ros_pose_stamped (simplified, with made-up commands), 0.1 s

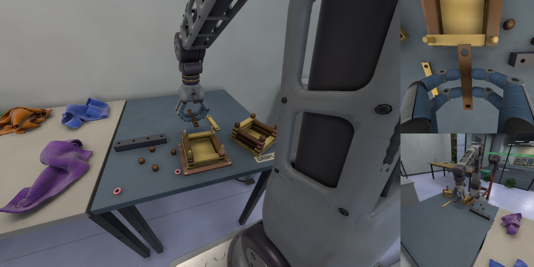R 781 30 74, 0 0 -100, 8 100 0, 14, tips 18 -17 130, 18 14 129, -18 14 130, -18 -16 130. Base. Head -20 39. Camera 330 161 375, 73 -27 -63, -34 -94 0
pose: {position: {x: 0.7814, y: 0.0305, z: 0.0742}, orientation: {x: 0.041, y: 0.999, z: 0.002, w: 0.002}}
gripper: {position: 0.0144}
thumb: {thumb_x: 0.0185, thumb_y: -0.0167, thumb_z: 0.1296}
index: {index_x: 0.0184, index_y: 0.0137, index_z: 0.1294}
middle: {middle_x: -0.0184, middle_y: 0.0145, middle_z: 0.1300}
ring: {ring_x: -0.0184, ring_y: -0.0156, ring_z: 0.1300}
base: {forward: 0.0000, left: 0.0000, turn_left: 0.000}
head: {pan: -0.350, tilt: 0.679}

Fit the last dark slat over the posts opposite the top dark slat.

pose: {position: {x: 0.7320, y: 0.0208, z: 0.0842}, orientation: {x: 0.044, y: 0.999, z: 0.001, w: 0.002}}
gripper: {position: 0.0000}
thumb: {thumb_x: 0.0185, thumb_y: -0.0120, thumb_z: 0.1274}
index: {index_x: 0.0184, index_y: 0.0058, index_z: 0.1252}
middle: {middle_x: -0.0184, middle_y: 0.0045, middle_z: 0.1254}
ring: {ring_x: -0.0184, ring_y: -0.0052, ring_z: 0.1253}
